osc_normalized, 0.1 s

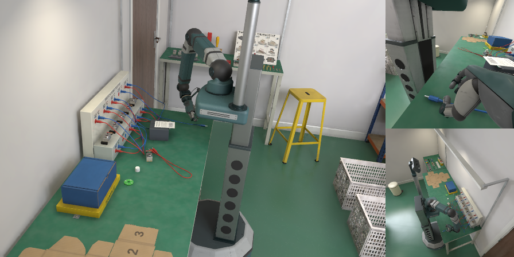R 188 -227 840, -59 1 -81, 1 100 0, 11, tips 17 28 107, 18 66 107, 7 43 74. Base. Camera -120 1718 1824, 15 -87 -47, -97 -21 8

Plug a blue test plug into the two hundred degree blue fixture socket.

[-0.026, -0.002, -0.023, 0.005, 0.000, -0.018, 0.76, 0.000, 0.000, 0.000, 0.000, 0.000, 0.000, 0.000, 0.000, 0.000, 0.000, 0.000, 0.000]
